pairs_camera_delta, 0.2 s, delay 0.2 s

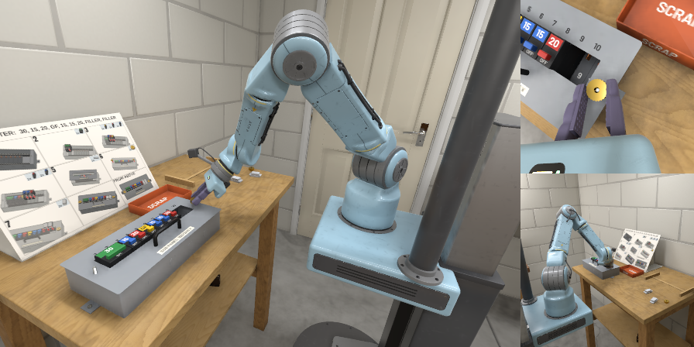R -183 64 729, -72 69 5, -29 -37 88, 24. Camera 1325, 6 -93 -37

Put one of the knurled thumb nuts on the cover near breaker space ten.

position x=-2 y=-1 z=+2 rotation rx=+0.3 ry=-2.1 rz=-0.8 grip=+15
